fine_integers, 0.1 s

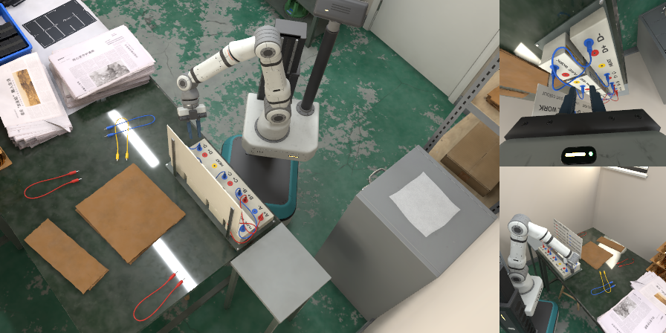R 250 -331 175, 62 23 -75, -35 94 0, 25. Base. Camera 1343 -178 1888, -50 4 -87, -9 99 10
25017,-33111,17497,-4345,23837,1582,2503,0,0,0

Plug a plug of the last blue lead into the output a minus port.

23428,-37609,16440,-1785,22473,806,2503,-2,0,-1
